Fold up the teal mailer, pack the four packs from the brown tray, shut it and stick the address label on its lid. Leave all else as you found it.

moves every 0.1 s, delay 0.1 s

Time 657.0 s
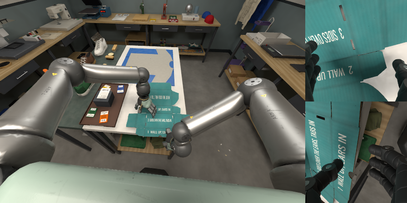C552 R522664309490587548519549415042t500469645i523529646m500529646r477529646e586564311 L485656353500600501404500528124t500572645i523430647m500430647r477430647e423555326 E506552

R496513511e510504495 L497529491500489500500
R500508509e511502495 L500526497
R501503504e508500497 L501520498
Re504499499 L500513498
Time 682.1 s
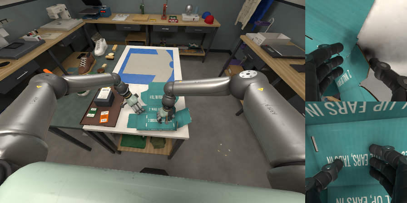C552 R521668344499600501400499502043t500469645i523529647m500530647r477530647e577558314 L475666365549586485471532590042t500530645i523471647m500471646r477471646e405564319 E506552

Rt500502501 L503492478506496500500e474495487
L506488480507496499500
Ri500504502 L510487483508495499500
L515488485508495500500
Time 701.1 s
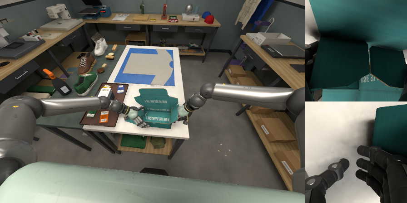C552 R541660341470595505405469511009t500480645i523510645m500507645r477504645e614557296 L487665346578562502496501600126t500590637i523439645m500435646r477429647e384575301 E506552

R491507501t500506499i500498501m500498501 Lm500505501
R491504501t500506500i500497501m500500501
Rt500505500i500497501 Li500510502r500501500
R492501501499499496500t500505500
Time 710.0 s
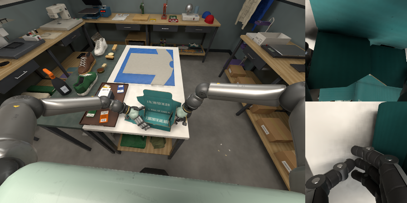C552 R542662340478598503403478511000t500489643i523502646m500504646r477497644e610556299 L488664346579562502497501600126t500588637i523419643m500419643r477419643e385575301 E506552

R495504502499500495500t500510495i500496498m500497498r500500499 Lm500502501
R496508501498499492500t500519489i500491495m500492495r500495496 Lt500494504
R500499499500500500500t500520488i500490495m500492495r500495496 L500499499500500500500r500501500
Rt500512494i500496499m500495497r500500499
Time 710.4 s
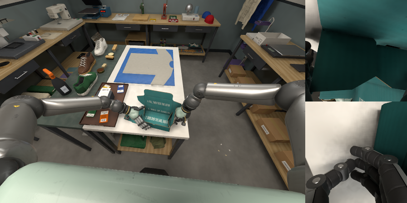C552 R542664340482598502402482511000t500492642i523498644m500504646r477495643e607557301 L488664346579562502497501600126t500594633i523422644m500422644r477421643e384575302 E506552

Rt500503499i500503502m500497499r500505503
Rt500495502i500508504m500499500r500508505 Lt500496503m500502501
Rt500494502i500508503m500501500r500508504
Rt500495501
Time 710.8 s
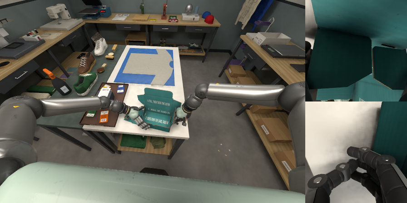C552 R542663340479598504403479511000t500494641i523496643m500507647r477496643e610557299 L488664346579562503495501600126t500591635i523422644m500422644r477422644e384575301 E506552

R497501502499500498500t500498500i500502501m500501500r500503501
R495503503498499495500t500511495i500495498m500494497r500497498
R495506503498499492500t500522488i500489494m500488494r500491495
R497508502499500490500t500523487i500488494m500488494r500491495 Lm500501500
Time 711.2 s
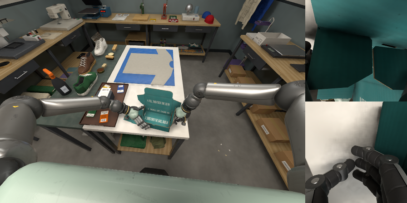C552 R542664341482598502402482511000t500490642i523501645m500505646r477498645e607557301 L487664346579562503495501600126t500592634i523422644m500423644r477422643e384575301 E506552

R498508501499500488500t500515492i500495498m500491496r500497498
R498506501499500488500t500506497i500503502m500494497r500503502 Lt500493504m500499500
R496505501498500488500t500499500i500508504m500497498r500508504
R496507501498500487500t500493502i500510505m500501500r500510505
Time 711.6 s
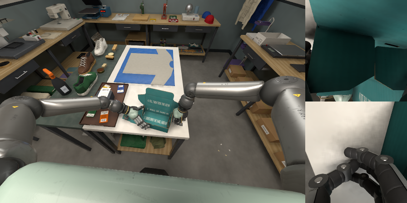C552 R542667341495600501401495511000t500496640i523491641m500507647r477492641e599557306 L487664347579562504494501600126t500593634i523422644m500423644r477422643e384575301 E506552

R495507501499500489500 Lm500502500
R496508500499500491500t500496501
R497508500499500493500 Lt500491506m500501500
R498508500 Lm500499500
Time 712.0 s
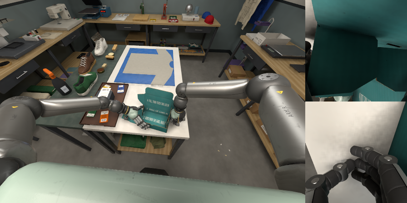C552 R543668341509600500401509511000t500489642i523500645m500504645r477497644e590558311 L487664347579562504493502600126t500595632i523422644m500423644r477422643e384575301 E506552

Rt500501500i500502501m500503502
R498508500498499497500t500511494i500496498m500497499r500499499
Rt500521488i500491495m500492496r500494496
Lt500490507
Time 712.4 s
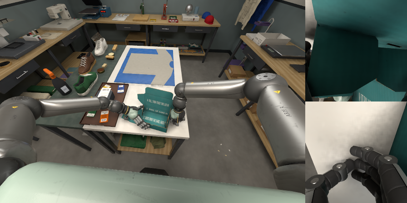C552 R542668342509600500401509512000t500490642i523500645m500504645r477497644e589558311 L487664347579562505493502600126t500595632i523422644m500421643r477421643e384575301 E506552

R499507500t500511494i500497499m500496499r500500499
R499504499t500504497i500504502m500499500r500505502
R500500499t500497500i500508504m500503502r500508504
R499499499499500501500t500494502i500509504m500505503r500509505
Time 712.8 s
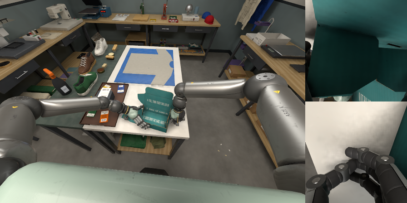C552 R542668342510600499401510511000t500493640i523493641m500504645r477493641e589558311 L487664347579562504493501600126t500595632i523422644m500421643r477421643e384575301 E506552

R498499500500500506500r500508504
R498500500500500509500
R497500500500500511500t500501499i500500501m500504501r500504501
R496500500500499511500t500506498i500498499m500501500r500503500
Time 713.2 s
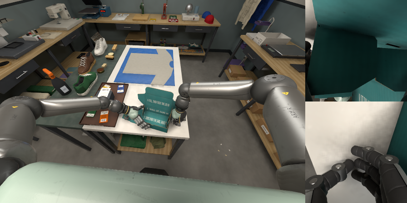C552 R543668341502600500401502511000t500487642i523502646m500504646r477497644e595558308 L487664347579562504494501600126t500594632i523422644m500421643r477421643e384575301 E506552

R497500501500499511500
R497500501500500508500t500505499
Rt500500502i500503501m500503502r500506503
Rt500501501i500502501m500501501
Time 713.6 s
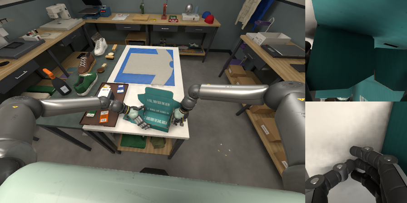C552 R542668341486599501402486511000t500490641i523500645m500504645r477496643e604560303 L488664347579562504494501600126t500593633i523422644m500421643r477421643e384575301 E506552

Rt500504500i500501500m500499500r500504502
Rt500506499i500499499m500497499
R498504501499499498500t500513495i500495498m500493497r500498499
R498508501499499495500t500522489i500490495m500487494r500494496
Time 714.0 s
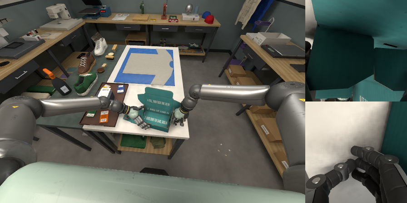C552 R542668341485599501402485511000t500491642i523501645m500505646r477497644e604560303 L488664347579562504494501600126t500593634i523422644m500421643r477421643e384575301 E506552

R498513500499500492500t500524487i500489495m500485493r500493495
R499515500498500490500r500494496
R500516500497500489500i500497498r500497498
R501501501500500501500 L502500501500500500500
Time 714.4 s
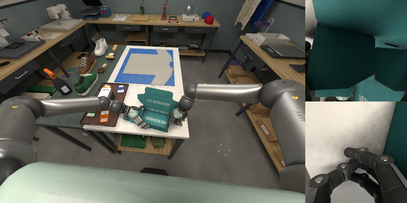C552 R542669342493600501401493510000t500495642i523491640m500506645r477491640e600560307 L487664348579562505494501600126t500593633i523422644m500421644r477421643e384575302 E506552

Rt500521487m500483494
Rt500520488 Lr500502501
Ri500500501 Lt500494504m500502501r500504502
R500503499t500517488
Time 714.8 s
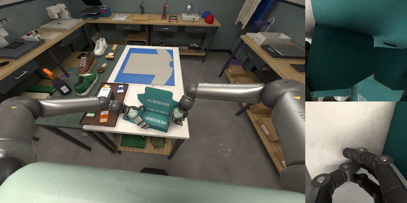C552 R542668342491600501401491510000t500499640i523490639m500509647r477490640e601559305 L486664348579562505492501600126t500591635i523422643m500421643r477420643e383575300 E506552

Rt500514490i500501501m500482492r500501501 Li500501501
R500508498499501498500t500508494i500504502m500486494r500504502
R500513498499501496500t500502497i500507503m500490496r500507504
R501514497498501492500t500497500i500509504m500494499r500509505
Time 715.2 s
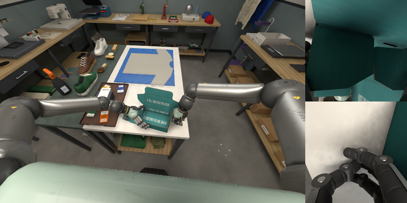C552 R542668342492600501401492510000t500499641i523491641m500508647r477491640e601560305 L486664348579562505492501600126t500591635i523422644m500421644r477420643e383575301 E506552

R502514497498501489500t500493502i500509505m500498501r500509505 L504500498
R503515497497500488500i500507503m500499501
R504516497497500488500t500496501
R505516497497500489500m500501502r500503501
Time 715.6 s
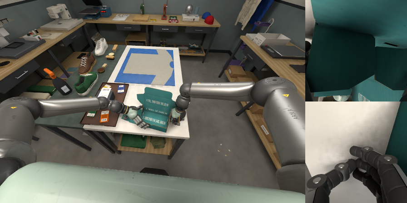C552 R542668343501600501401501511000t500492642i523500645m500505645r477499645e595560309 L486664348579562506492501600126t500592634i523422644m500421644r477421643e384575301 E506552

R505516497498500490500i500502501 Li500499500r500502501
Rm500503503
R505515497
hold
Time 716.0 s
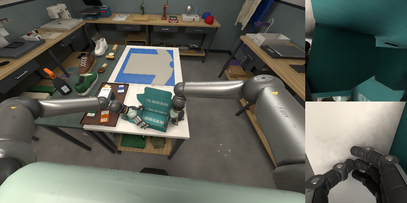C552 R542669343509600500401509511000t500489643i523501644m500504644r477498645e589560312 L486664348579562506491502600126t500593634i523421644m500421644r477420643e384575301 E506552

hold
R505511497 L508498499502505500500i500502501
R505506497 L506497499502506500500
R504502497 L504497499502507500500
R502499497 L501497499502507500500i500501500
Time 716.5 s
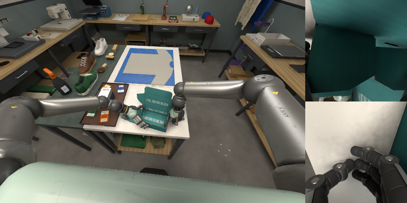C552 R542668342510600499401510512000t500489643i523501645m500504645r477498645e589559311 L485664348579561504494502600126t500593634i523421644m500421644r477421643e384575301 E506552

R501499497t500510495i500496498m500496499r500499499 L499497499502507500500
Rt500520489i500490495m500489495r500493496 L498497498502507501500m500502501r500499500
Rt500524485i500488493m500486493r500490494 L497497499502506500500r500499500
R500500499499500498500t500515491i500494497m500489495r500495497 L497498499501506500500t500495503
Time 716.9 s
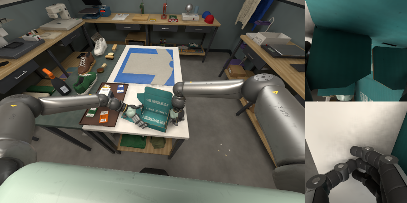C552 R542668341512599499401512511000t500494641i523498644m500506646r477497644e588559311 L484663348579562499501500600126t500591635i523422644m500421644r477422644e384574301 E506552

R501500499t500506497i500501501m500492497r500502501 L496498500501506500500m500503501r500501500
Rt500499500i500507504m500495498r500507504 L497498501502505500500t500497502
Rt500493503i500509505m500498500r500510505 Lt500497502i500501501m500503502
Rt500493503i500508504m500500501r500508504 L500499499501502500500
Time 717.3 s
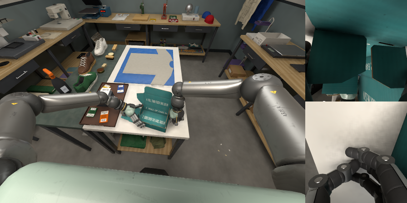C552 R541668341513599499401513511000t500497639i523493641m500507647r477493641e587559311 L482663349579561495506500600126t500589636i523422644m500423644r477422644e385572303 E506552

hold
Rt500501499i500501500m500497499r500501500
Rt500513493i500493497m500491496r500495497 L501500498m500503501
Rt500523487i500488494m500485493r500490494 L500500498
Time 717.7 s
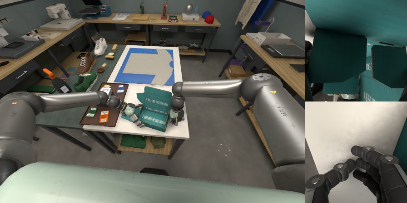C552 R542668341513599499401513511000t500491641i523501645m500506647r477500645e587559311 L482662349579562494508499600126t500589636i523423645m500423645r477422644e385572303 E506552

Rt500519489i500490495m500487494 L499501497500500500500
Rt500510495i500498499m500491496r500498500 L498501497
Rt500502499i500505503m500493498r500505503 L498501498t500495503i500502500m500503501r500502501
Rt500496501i500508504m500497499r500508504 L498501498500500501500
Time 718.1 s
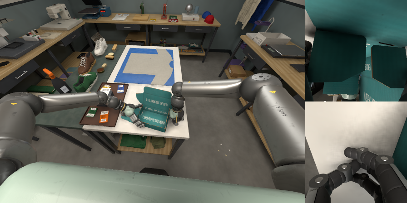C552 R541668341513599498402513511000t500498639i523492641m500507647r477492641e586559311 L481663349579561495507499600126t500589636i523423645m500424645r477422644e385572303 E506552

Rt500492503i500509504m500499500r500509504 L498501498
Rt500493502 L499501498500500500500
Rm500500501
Rt500502499i500499500m500498500r500499500
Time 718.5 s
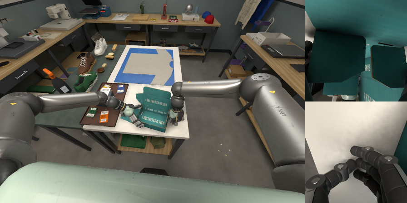C552 R541668341513599498402513511000t500491641i523501645m500506647r477501645e586559311 L480663348578562495507500600126t500588637i523425645m500425645r477424645e384572302 E506552

Rt500514494i500493497m500492497r500493497
Rt500523487i500488494m500486493r500488494
Rt500520489i500490495m500487494r500491495
Rt500510495i500498499m500491496r500498499 Lt500497502i500500501m500503502
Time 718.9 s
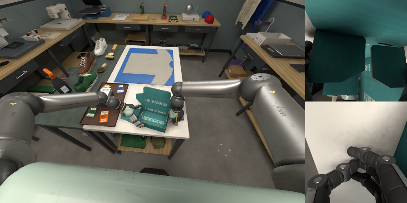C552 R541668341513599498402513511000t500497639i523494642m500506647r477494642e586559312 L480663348578562495507500600126t500588637i523425645m500425645r477424645e384572302 E506552

Rt500502498i500505502m500493497r500505502
Rt500496501i500509504m500497499r500508504
Rt500492503i500509504m500500501r500509504
hold
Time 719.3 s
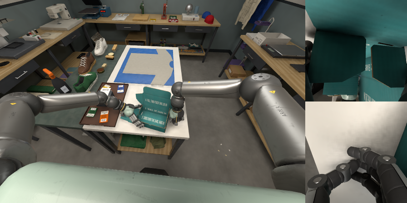C552 R542668341513599498402514511000t500495640i523497643m500507647r477497644e586559312 L480663348578562494507501600126t500589637i523425646m500425645r477424645e384572303 E506552

Rt500495502
Rm500501500
Rt500508496i500496498m500496498r500496498
Rt500519490i500490496m500489495r500490496
Rt500523486i500488494m500486493r500488494
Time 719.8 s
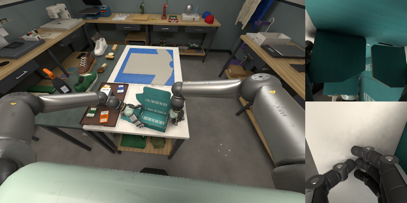C552 R541668341513599498402513511000t500490641i523501645m500506647r477501645e586559312 L480663348578562494507501600126t500589637i523425646m500425646r477424645e384572303 E506552

Rt500515492i500494497m500490495r500494497
Rt500506497i500501501m500493497r500501501
Rt500498501i500507504m500496499r500507504
Rt500492503i500509505m500499501r500509505
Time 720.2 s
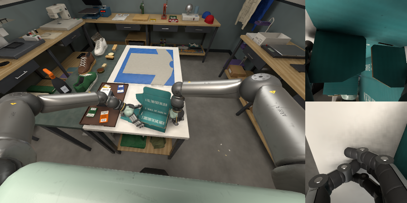C552 R542668341513599498402514511000t500498639i523492641m500507647r477492641e586559312 L480663348578562494507501600126t500589637i523425646m500425646r477424645e384572303 E506552

Rt500492502i500508503m500500501r500508503
Rt500494502m500501501
hold
Rt500508497i500496498m500495498r500496498
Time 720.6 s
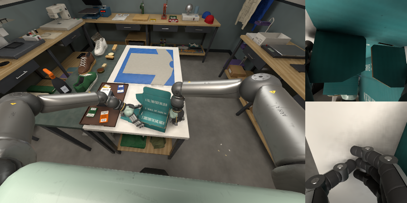C552 R542668341513599498402513511000t500490641i523501645m500506647r477501646e586559312 L480663348578562494507501600126t500589637i523425646m500425646r477424645e385572303 E506552

Rt500520490i500490495m500489495r500490495
Rt500524486i500488494m500486493r500487494
Rt500518490i500492496m500488494r500492496
Rt500509495i500500501m500491496r500499500
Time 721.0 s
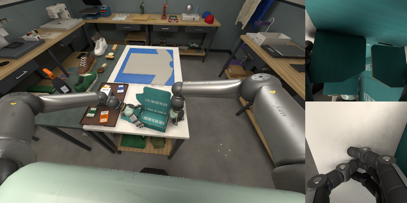C552 R542668341513599498402513511000t500497639i523494642m500506647r477494642e586559311 L480663348578562494507501600126t500589637i523425646m500425646r477424645e384572303 E506552

Rt500501499i500506503m500494498r500506503
Rt500495501i500509504m500497499r500509504
Rt500491503i500509504m500500501r500510505
Rr500507503
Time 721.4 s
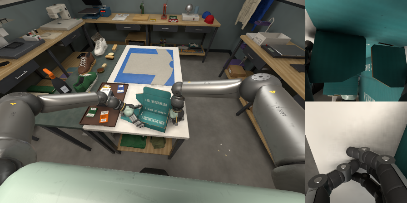C552 R542668341513599498402514511000t500495639i523496643m500507647r477496643e586559312 L480663348578562494507501600126t500589637i523425646m500425646r477424645e384572303 E506552

R500500499500501501500i500504502m500501501
R499496498501504504500t500492502i500508502m500508502r500508502
R497491496502508508500t500483503i500517502m500519502r500518502
R496487495502511511500t500478502i500522500m500522500r500525500
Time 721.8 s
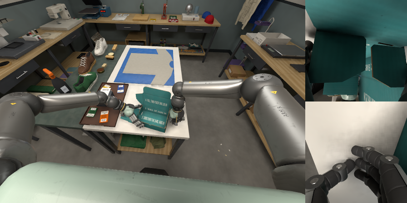C552 R541668341512599498402512512000t500489642i523502646m500506647r477502646e588559311 L480663348578562494507501600126t500589637i523425646m500425646r477424645e385572303 E506552

R496485493503511514500m500518499r500522499
R493482492504509516500i500515500m500512499r500519499
R492481491504505516500t500496500i500509500m500508498r500516499
R491480490504502517500r500513499e535498476
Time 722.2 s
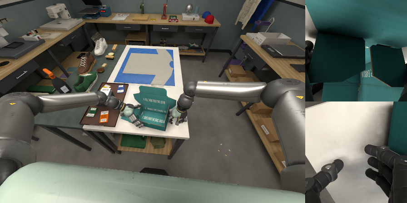C552 R539661339492600503405491529042t500469644i523524646m500528648r477525646e603559304 L479663348578562494507501600126t500588637i523425646m500425645r477424645e384572302 E506552

R492479491505501517500r500510500e534497474
R493479491506500517500r500509501
R494480491505499517500m500503500
R496481493505499515500m500501500r500506501
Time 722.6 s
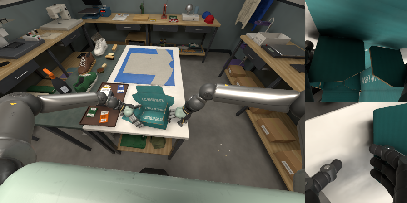C552 R536653335468594510411467530046t500467644i523530647m500531646r477532645e618558292 L479663348578562494507500600126t500588637i523425646m500425645r477424645e384572302 E506552

R499484495504500512500t500502501m500498501r500503501
R500487496503500509500m500497501r500501501
R501489498502500507500t500501501r500499501
Rr500498501
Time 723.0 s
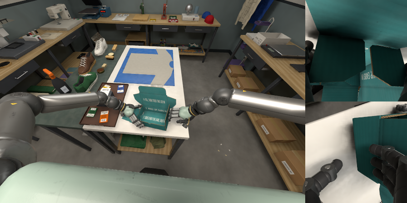C552 R534646333451586516418449527045t500468645i523530647m500531647r477536647e627559282 L480663348578562494507500600126t500588637i523425646m500426646r477424645e384572303 E506552

R500498499501500501500r500497500
Rr500497500
R500499499r500497500 Lt500498501
Rr500497500
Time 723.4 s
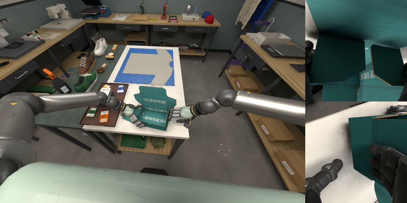C552 R535644333449584517420446526043t500468645i523530647m500530647r477533647e629559279 L480663348578562494507501600126t500587638i523425646m500426646r477424645e384572303 E506552

hold
R499500498r500498500
hold
R499500498
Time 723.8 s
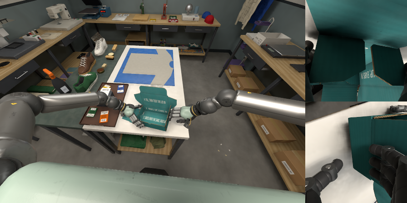C552 R535644333449584517420446526043t500468645i523530647m500530647r477529647e629559279 L480663348578562494507501600126t500587638i523425646m500426646r477424645e384572303 E506552

Lt500495503i500503501m500505502r500504502
Rr500500499
Rr500501499
R501502498 Lt500495503i500502501
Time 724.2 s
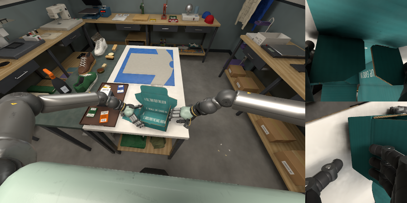C552 R534645333449584517420446526043t500468645i523530647m500529647r477528647e629559279 L480663348578562494507500600126t500587638i523426646m500427646r477425645e384572303 E506552

R502508496500501500500 Lr500502501
R505514494500502500500r500501501
R510518493r500501501
R515517493
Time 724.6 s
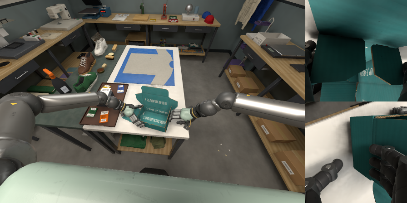C552 R535647332449584518420446527043t500468645i523530647m500529647r477529646e630561278 L480663348578562495507500600126t500586639i523428647m500428647r477426646e384572303 E506552

R521513492499500499500 Lm500502501r500503502
R525509491
R526505490500500499500
R525503490500500499500e509493485 Lr500505501
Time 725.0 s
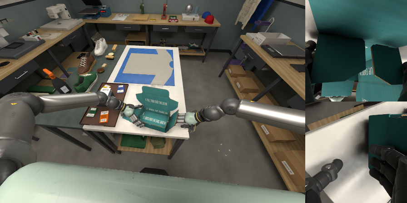C552 R543654329449585517420447528043t500468645i523530647m500529647r477530647e633563272 L480663348578562495507500600126t500586639i523429647m500428647r477426646e384572303 E506552

R523503491
R519502493500500499500
R514501494499500499500
R509500496
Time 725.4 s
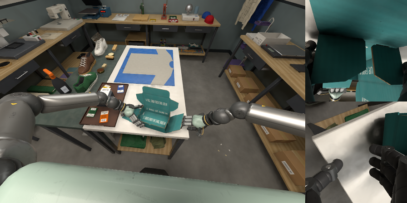C552 R554656325450585517420448528043t500468645i523530647m500529647r477530647e637560265 L480664348578562495507500600126t500585639i523429647m500429647r477427646e384573303 E506552

R504500498500500499500
Lt500495502i500501500m500503501r500505502
hold
hold
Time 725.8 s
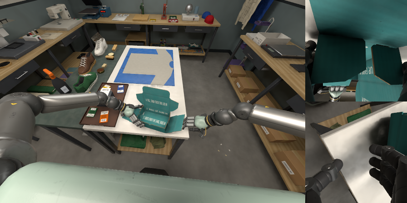C552 R556656324451586517419449528043t500468645i523530647m500529647r477530647e638560264 L480664348578562495507500600126t500585639i523429647m500429647r477427646e384572303 E506552

Lt500495503r500507503
Li500501501m500503502
R501498498 Lt500486507i500509501m500510501r500515503
R508493493500501500500 Lm500511501
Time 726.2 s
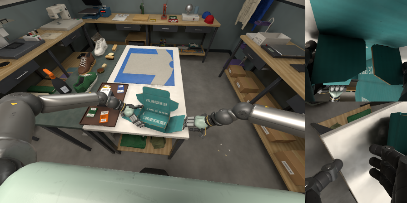C552 R556656324451586517419449528043t500468645i523530647m500529647r477530647e638560264 L480664348578562495507500600126t500585639i523430648m500430648r477427647e384572303 E506552

R514485489499502498500 Lt500485507i500508500m500509500r500514502
R509472491498502494500 Lt500485507r500513502
R499462497496501489500 Lt500484507i500504500m500507501
R483464505493500483500 Li500505501
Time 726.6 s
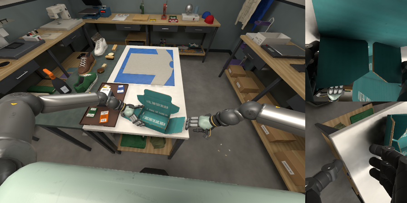C552 R560652321454587517418451531043t500468645i523530647m500529647r477530647e640557259 L480664349578562495507499600126t500584640i523437648m500434647r477432647e384573303 E506552

R469471512491499478500 Lt500483507m500507501
R459478517492499479500 Lt500482508i500506502m500508502r500513503
R452486518494500483500e435478577 Li500507502m500509502r500514503
R449494517496500488500e430474564 Lt500482508i500508502m500510502r500516503
